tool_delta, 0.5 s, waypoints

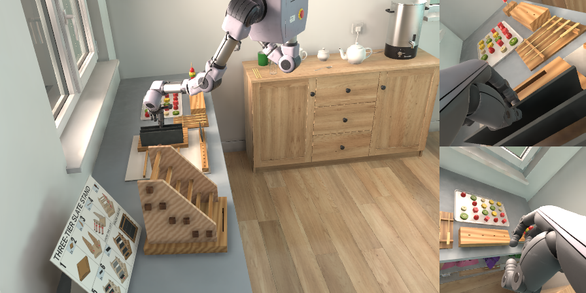R 27 706 2282, -5 100 5, -85 -7 53, 9, tips 15 29 108, 22 63 110, 5 44 74, -11 40 66, -27 38 59. L -361 979 1944, -1 100 0, 8 0 -100, 0, tips 14 -41 124, 21 -55 125, 5 -55 125, -11 -40 64, -27 -38 58. Base. Camera 1083, -3 50 87, 100 6 0

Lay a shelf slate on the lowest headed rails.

R500500500500500500501t500500500i500500500m500500500r500500500l500500500 L498488423500500500500t507458475i498523489m500519488r500500494l500500496 B500500500
